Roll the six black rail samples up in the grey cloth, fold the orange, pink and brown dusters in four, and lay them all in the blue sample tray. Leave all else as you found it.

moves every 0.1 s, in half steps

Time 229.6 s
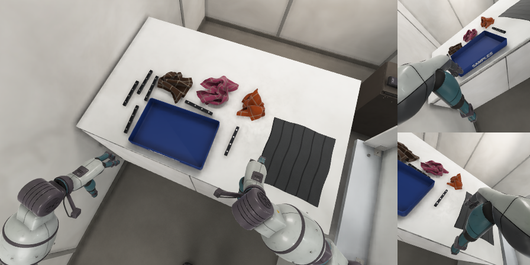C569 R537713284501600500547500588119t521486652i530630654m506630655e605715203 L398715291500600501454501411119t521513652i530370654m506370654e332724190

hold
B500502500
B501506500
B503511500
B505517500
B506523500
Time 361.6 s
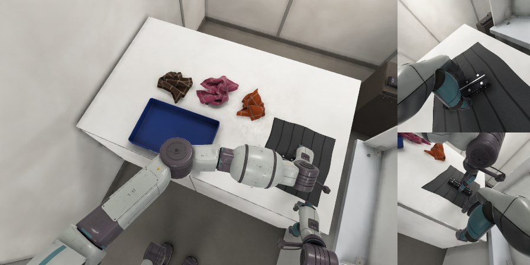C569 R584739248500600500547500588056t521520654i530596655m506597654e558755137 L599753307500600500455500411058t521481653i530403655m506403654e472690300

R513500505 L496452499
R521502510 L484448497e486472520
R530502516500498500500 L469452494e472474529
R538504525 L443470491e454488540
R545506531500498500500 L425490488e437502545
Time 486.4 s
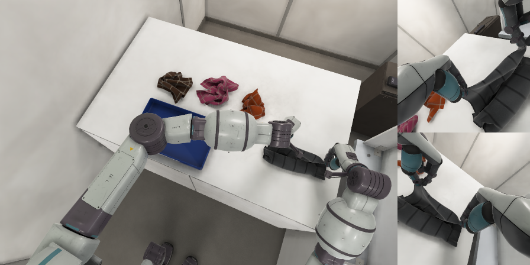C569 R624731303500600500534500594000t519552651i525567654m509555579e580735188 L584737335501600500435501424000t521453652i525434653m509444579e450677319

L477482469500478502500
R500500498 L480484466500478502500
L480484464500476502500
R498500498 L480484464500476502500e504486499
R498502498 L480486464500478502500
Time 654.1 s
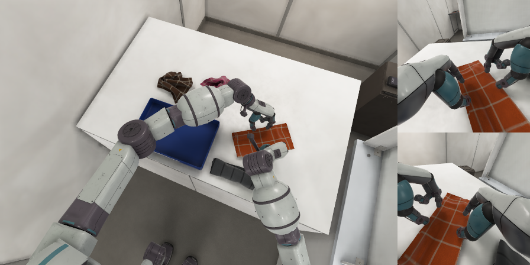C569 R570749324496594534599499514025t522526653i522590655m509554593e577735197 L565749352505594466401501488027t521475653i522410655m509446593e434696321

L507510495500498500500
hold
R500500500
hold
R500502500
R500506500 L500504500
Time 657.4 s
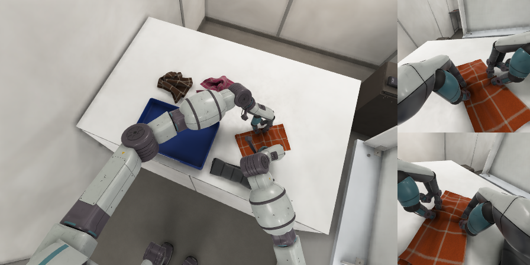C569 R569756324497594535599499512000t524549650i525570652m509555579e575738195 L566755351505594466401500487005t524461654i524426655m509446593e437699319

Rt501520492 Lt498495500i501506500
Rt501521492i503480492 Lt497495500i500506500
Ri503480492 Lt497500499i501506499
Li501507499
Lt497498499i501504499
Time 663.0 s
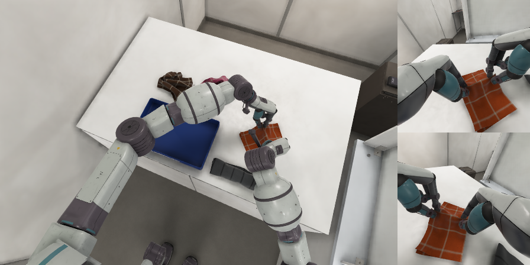C569 R570743326495594534599500516000t522549652i525571654m509556579e578733200 L565743353505594466401500484000t523454653i525434655m509444579e434693322

hold
hold
Ri500493499
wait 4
R501492506500496500500 L499492504500496500500
R502482511500492500500e509484506 L496482509500492500500
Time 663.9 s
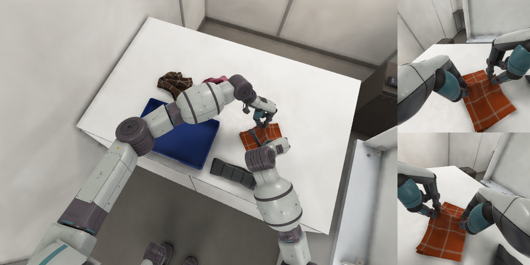C569 R570742326494594534599500517000t522548652i524570655m509556579e578733201 L565742353505594466401500484000t523454653i525434655m509444579e433693323

R505470519500490500500e512478510 L493470517500490500500
R506464521500488500500 L492464519500488500500
R505460525500484500500 L492460521500486498500
R505458527502484500500i501493497 L489458524500484498500
R504462531502484500500 L489462526500484500500e477474512
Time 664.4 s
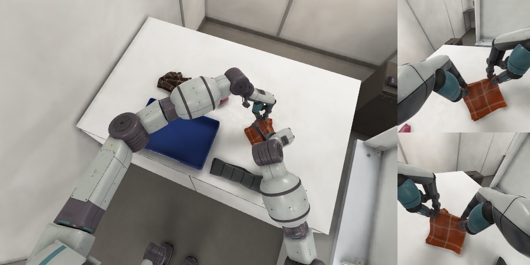C569 R571732333490594533596500529000t522548652i524570654m509556579e580727204 L563732359510594467404500471000t523454653i525434655m509444579e429688325

R506464536502484498500t500507498 L491466527500482498500
R506470542503480496500i501493498 L490470535503480496500
R507472548503478494500 L486474540503478496500
R506478554503478494500t500508498i501492498e504476523 L486478544503478494500
R508482556505478493500t501510497i502489496e504476523 L485484546505476493500t501478492
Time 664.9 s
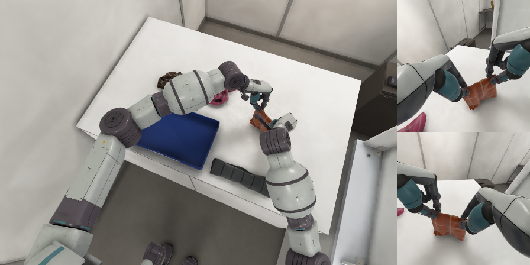C569 R573726345488594532589496546000t522549652i524571654m509556579e581722211 L560725368519594472411504454000t523454653i525434655m509444579e423684328

R508486558505476493500t501512496i502487495 L486486544505476493500
R508486558507476493500t501514495i503485494 L486486544505476493500
R508484558507476495500t501516494i503483494 L488484545505478493500
R508486558507478495500t501518493i503481493 L488486545505478493500
R508488558507478493500 L487488546505478495500e483486505
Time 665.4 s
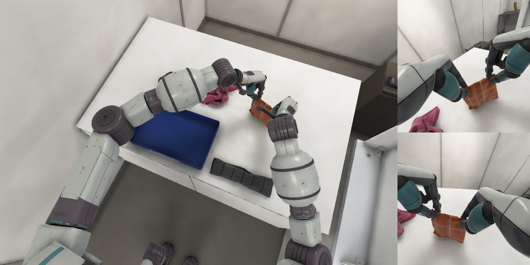C569 R574722360486593533577490563000t522549652i524570654m509556579e580717218 L557722380530593480423511437000t523454653i525434655m509444579e416682330

R508490558507478493500 L489490547505478493500e485486505
R509494559507480493500 L494492544507478493500
R511496559509482494500 L496498544507480493500
R511500559511482494500e491488525 L500500545509482494500
R511502559511484494500e491486525 L501502547509484494500
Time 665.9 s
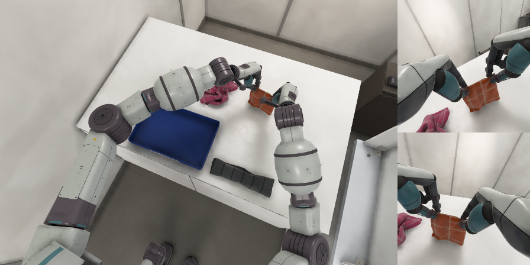C569 R577720375485592536564481574000t522549652i524569654m509556579e578713225 L557721392537592492435519426000t522454653i525434656m509444579e414680330

R514502557512484492500 L504502545509484494500
R512504557511484494500 L504500545509482494500
R511504559511484494500 L502502543509482494500
R511502559509486494500 L502502545511484494500
R511504559510486492500 L502504545511484494500
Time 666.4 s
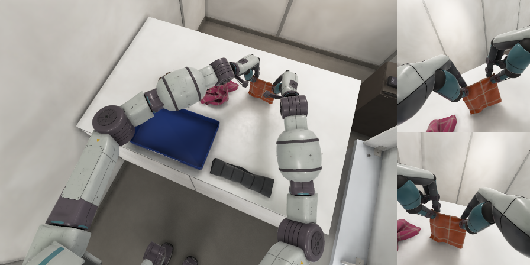C569 R580721390485590541552472581000t522549652i524569654m509556579e574709234 L557721404542590504447528420000t522453653i525434656m509444579e417682329

R512502557512486492500 L504504543509484494500
R512504545509488496500 L503502537507486493500
R510502532507492497500 L504502525507490495500e511502498
R505500517505496497500 L502500513
Rt501513496i502488496 L499498504
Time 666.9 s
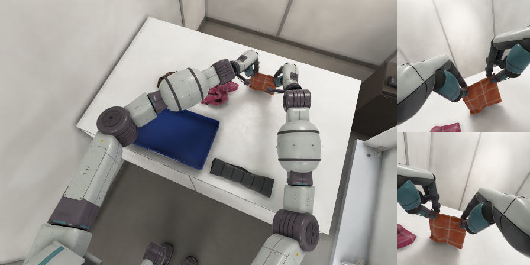C569 R582721399485589544544466583000t522549652i525569654m509556579e570705241 L558721412545588512456534417000t522453653i525434656m509444579e420683329

R500500500502500500500t501507498i501493498m500500499
hold
L500500500500498500500
hold
hold
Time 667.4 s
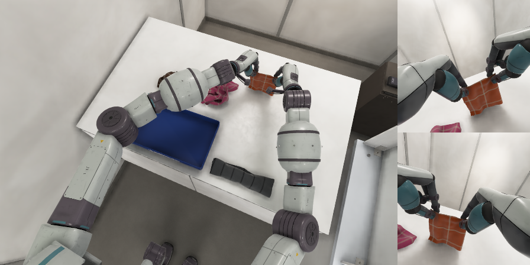C569 R582721399485588545544466583000t521548653i524570655m509556578e570705241 L558721412545588513456534417000t522453653i525434656m509444579e420683329

Rm500500501
hold
hold
hold
hold
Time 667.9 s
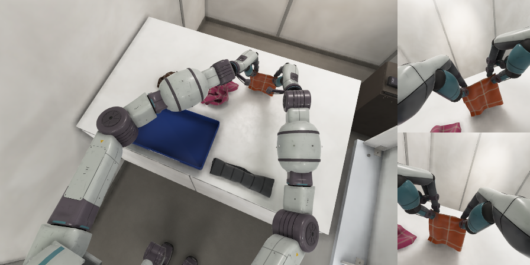C569 R582721399485588545544466583000t521548653i524570655m509556579e570705241 L558721412545588513456534417000t522453653i525434656m509444579e420683329

hold
hold
hold
hold
hold
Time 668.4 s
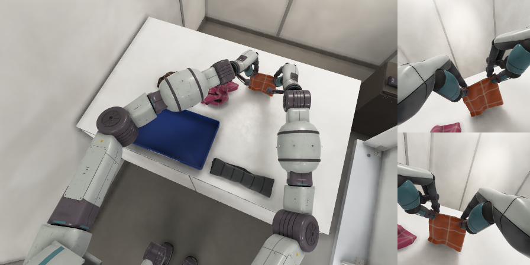C569 R582721399485588545544466583000t521548653i524570655m509556579e570705241 L558721412545588513456534417000t522453653i525434656m509444579e420683329

hold
hold
hold
hold
R498508498502500498500 L498508498502500498500
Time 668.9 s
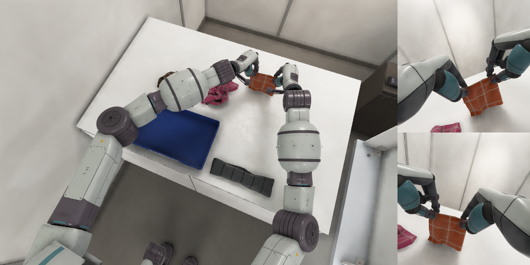C569 R582721399485588545544466583000t521548653i524570655m509556579e570705241 L558721412545588513456534417000t522453653i525434656m509444579e420683329

R497516495505500497500 L497518495505500497500
R493528493507500497500t501508498 L493528493507500497500
R490530488507500497500 L492530488509500496500
R484532477507498497500e510532465 L486532477
R481530468505498497500i501492497 L480530468505500497500
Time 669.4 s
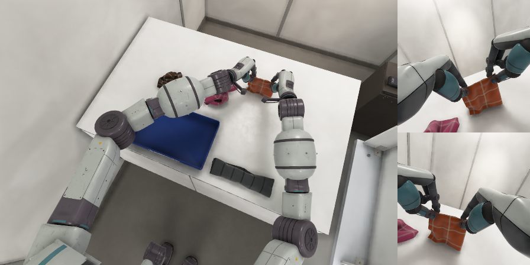C569 R580728396487586549543460581000t521548653i524570655m509556579e571712236 L556728409548586518457540419000t522453653i525434656m509444579e415689328

R477524459502500498500t501509497 L477524461
R475522457 L475524457
R475522459t501510497i501491497 L475522459498500502500e459516501
R479524461498500502500t501512496i502489496 L477524461e463510501
R480526464495498503500t502514495i503486495 L480526464495502503500e470510498
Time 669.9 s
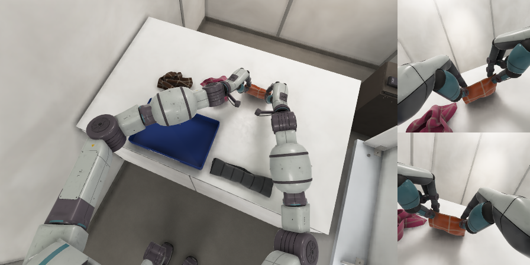C569 R574734385488586549543460581000t521549653i524570654m509556579e573721225 L550734398548586518458540419000t522453653i525434656m509444579e404696328

R482526466493498503500t502512496i502488496 L482528464493502503500e474512497
R482528466493500503500t501509497i501491497m500500499 L482526466493500503500
R480532468493500505500t501508498i501492498 L482530466493500503500
R483528470493500505500 L483528470493500503500
R485528473493500503500 L485528471493500503500
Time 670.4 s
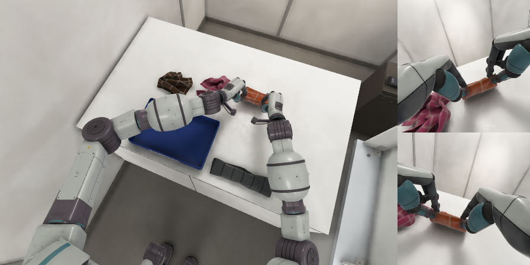C569 R569741377485588545544466583000t521548653i525570655m509556578e574725219 L545741390546588513457535417000t522453653i525434656m509444579e398700327

R487528473493500503500t501509497i501491497 L487530473493500503500
R488528475493498503500e508506481 L488530475493500503500
R490528478493498503500e507504483 L488528477493500505500
R488528479495500503500e505506485 L488528477
R488528479495500503500e501508486 L490526480495500503500
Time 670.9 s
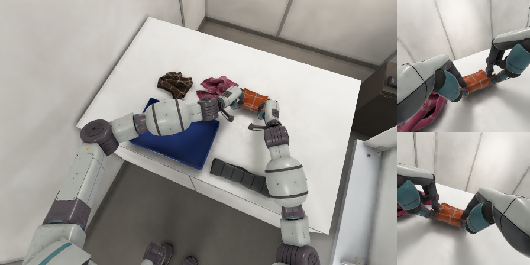C569 R566748371483590541545470584000t521548653i525569655m509556578e575728214 L542748383543590509456530415000t522453653i525434656m509444579e395703326

R491526480495500503500 L489526482495500503500
R493520484495500503500 L493520484495502503500
R494520487496500501500 L494520487
R496514491 L496514491498500502500
R497512493 L495512493e496500501
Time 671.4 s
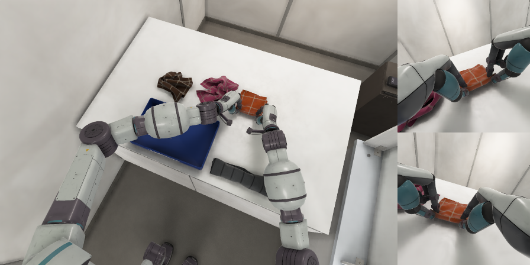C569 R564753367482591538545474585000t521548653i525569655m509556578e575730211 L540753380541591506455526415000t522453653i525434656m509444579e393705325

L498506498498500500500
Rm500500501
R500500500 L500500500
hold
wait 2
R498500500t501508498i501493498m500500501 L500500498t502482494i504521492m500500501
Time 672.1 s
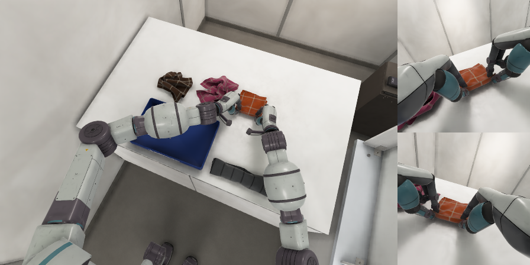C569 R564754367482591538545474585000t521548653i525569655m509556579e575730211 L540754380542591505455526415000t522453653i525434656m509444579e393704325

R498500498t501500499i500500499m500501504 L498498498t501493497i502508496m500501506
R497498495t501491500i499508500m500497508 L497498495t499506499i497489500m500499509
R497498493t500488500i498511500m500496510 L495498493t498511500i496484500m500501512
R496498491t500488500i498511500m500499509 L496498491t499513501i496485499m500501509
R496498491t500494500i499506500 L497498493t500508501i499492499
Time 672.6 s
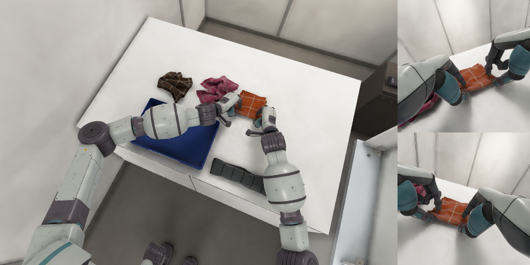C569 R563753365482591538545474585010t521536653i523580654m509553590e575731210 L539753378542591505455526415011t521464653i523419655m509446592e392705325

Rt500498500i500502500m500501502 L497498495i499499499
R498498498m500500502 Lt500499500i500501500
Ri500499500 L498500498t500499500
hold
L500500500
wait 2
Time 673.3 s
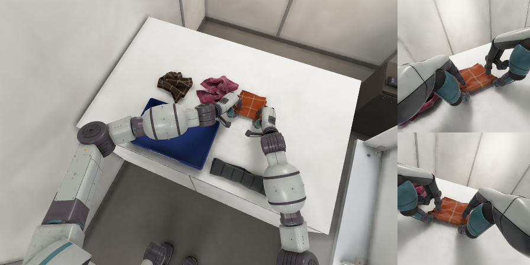C569 R563753365482591538545474585011t521535653i523580654m509554593e576731209 L538753377542591505455526415011t521464653i523419655m509446593e391705325

hold
R500494498498500502500t500496500i499505500 L498494498t500505500i499496500
R499486496t500495500 L496486497498500502500t500507500i499493500
R499478494495500503500 L494478497
R498474491495500503500 L492472497495500503500
R496468489493498503500 L487468495495500505500
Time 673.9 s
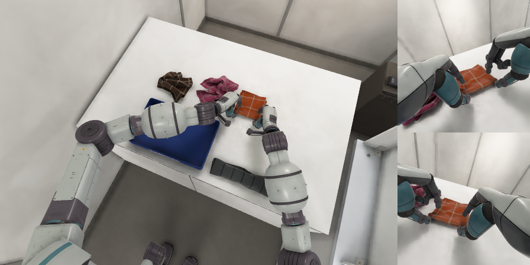C569 R562749364480591535546477586018t521531653i523585655m509554593e577729209 L537749377540591504455524414021t521471653i522413655m509446593e390702326

R490464486492494501500 L478464498495502505500e484464511
R484458479490488498500 L462464499497502508500e470460511
R475456473490484498500 L447460502498504510500e458458508
R467454469488482498500 L439462501500506512500e454460508
R467452469488482498500 L437460501500506512500e452458505
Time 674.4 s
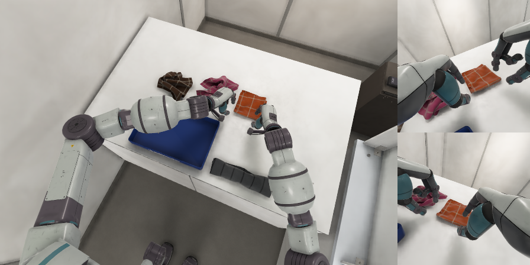C569 R557739358478594526537483592018t521531653i523585655m509554593e581723210 L527740377534594502451519415022t521471653i522413655m509446593e382693328

R469454470488480498500 L439462501500504512500e455460504
R471456472488482498500 L442462504500504512500
R476466475490484498500 L451470501498504510500
R481474482492488499500 L463478501499504508500
R490486490 L482488501
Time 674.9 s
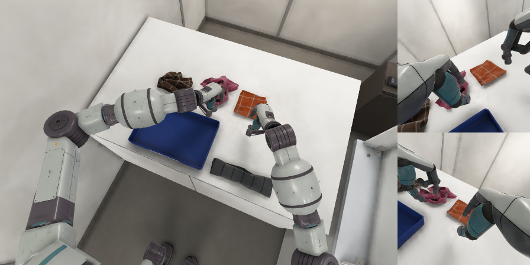C569 R550730350477596515523490597019t521531653i523585655m509554593e585716211 L513732377526597501447515417022t521471653i522413655m509446593e372685328

hold
hold
hold
R504498499500500502500 L492502513498496500500t500498500i500501500
R507496497 L481506527496492497500t500494500i500504500
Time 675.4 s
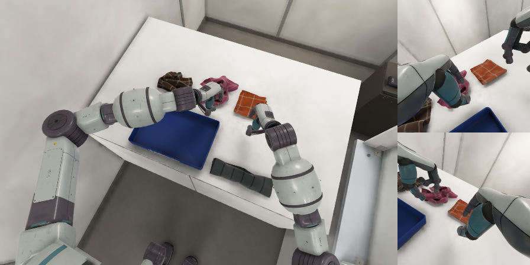C569 R550729350477596514522491597019t521531653i523585655m509554593e585716211 L512731378525597500447514416021t521471653i522413655m509446593e371685328

R511494494499500504500 L467510547495486495500t500495500
R514494490501498506500 L461512558495484493500t500496500i500504500e481502494
R516492489501498506500 L456512563493482493500t500501500i500501500e479502494
R516490489501500506500 L456512563493482493500t501496499i501505499m500500499e481504494
R514492490499500506500 L455514565493480493500t500501500i500501500m500500501e485506495
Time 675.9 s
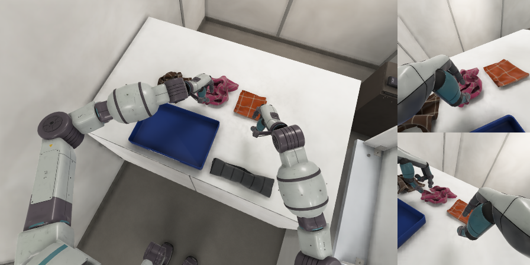C569 R553727348472595514522492597019t521531653i523585655m509554593e586715208 L502734392530595499460511409014t521466653i523417655m509446593e367686327

R514492490499500506500 L458514563495480493500t500499500i500501500m500500501
R516492491501500506500 L461518558495480493500t501493499i501507499m500500498
R516492489501500506500 L466524551493482493500t500501500i500500501m500499500
R514494488e511494486 L475530538493484493500t500498500i500502500
R512496490499498504500e508492487 L483532525495486493500t500492498i501507498m500500498
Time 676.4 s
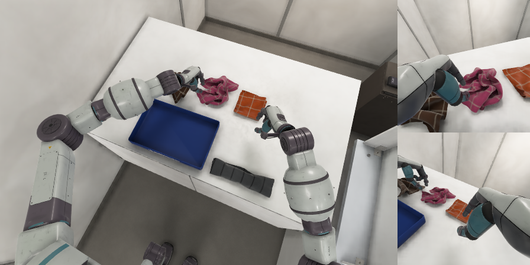C569 R557725345468594514522493597019t521531653i523585655m509554593e588714205 L494739405537593498475507403010t522463653i523420655m509445592e365689326

R510498492501498504500 L488536518497486493500t500501501i500499500m500500501
R511496494501500504500 L491532517498486491500
R507500493 L494532513497488493500
R507496495500500502500 L496520509497492495500
L497512504
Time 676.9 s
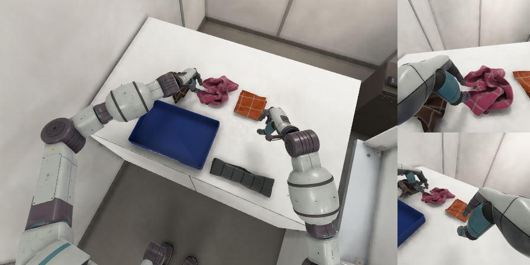C569 R559724343465593515522493597019t521531653i523585655m509554593e589714203 L492747409542591499486505401011t522464653i523420655m509445593e365694325

hold
hold
hold
L502504502
L502508502
L502512500
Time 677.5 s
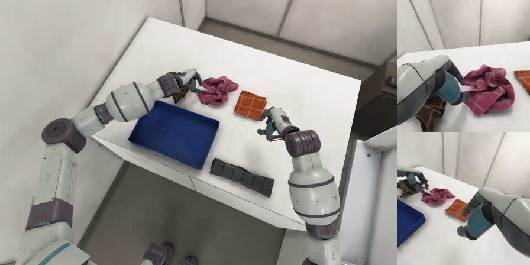C569 R559724343465593514522493597019t521531653i523585655m509554593e589714202 L492748410542591499486505401011t522464653i523420655m509445593e365694325

L502516500
L502518500e502502500
L502518500
L502516502
L502514502
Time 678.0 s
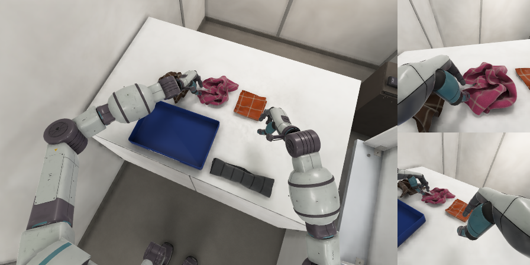C569 R559724343465593514522493597019t521531653i523585655m509554593e589714203 L492752410542591499486505401011t522464653i523420655m509445593e366695325

L500514500
L500510500
L500506500
hold
hold
